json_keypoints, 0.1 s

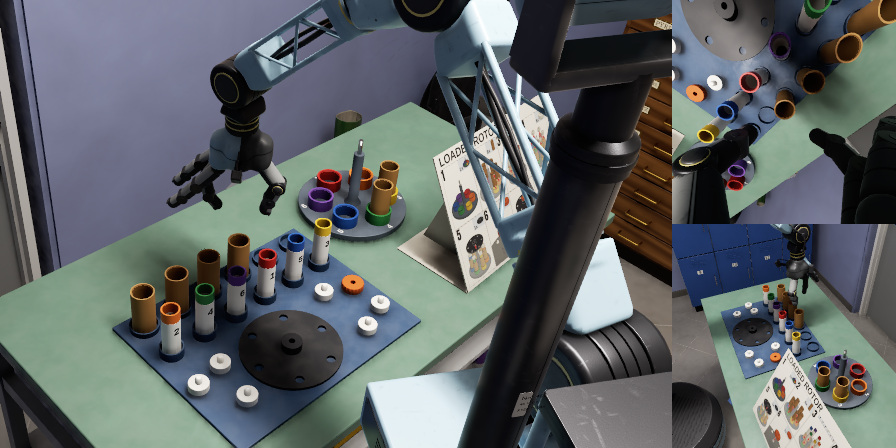R 752 298 1057, 7 -3 -100, 31 95 -1, 70, tips 0 -48 176, 30 122 159, 0 45 178, -30 125 157. Camera -465 525 2007, 74 -26 -62, -25 -96 10
{"arm": {"points": [744.3, 301.1, 1176.4, 738.5, 254.8, 1057.0, 766.0, 340.6, 1056.4], "thumb": [0.0, -48.1, 176.0], "index": [30.3, 121.9, 159.5], "middle": [0.0, 45.3, 178.4], "ring": [-30.3, 124.6, 156.9]}}

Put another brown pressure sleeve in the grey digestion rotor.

{"arm": {"points": [741.8, 303.4, 1147.0, 735.9, 257.0, 1027.4, 763.8, 343.8, 1027.1], "thumb": [0.0, -49.3, 176.0], "index": [30.3, 125.4, 156.0], "middle": [0.0, 45.6, 178.4], "ring": [-30.3, 124.2, 157.3]}}
